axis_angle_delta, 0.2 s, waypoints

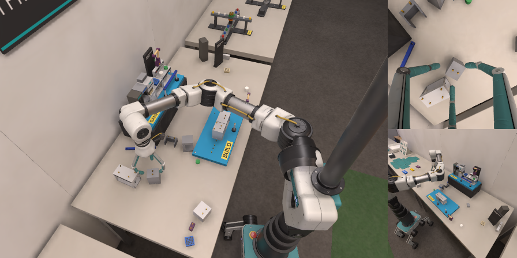R 610 -181 104, 0 0 -100, -15 99 0, 75, tips 0 -43 199, 38 22 199, -38 22 199. Base. Camera 359 336 1084, 6 -60 -80, -100 -6 -3

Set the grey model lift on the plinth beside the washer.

position: 0.0 0.0 -0.6; gripper: 7.5; thumb: 0.0 0.0 0.0; index: 0.1 0.0 0.0; middle: 0.0 0.0 0.0
base: 0.0 0.0 0.0
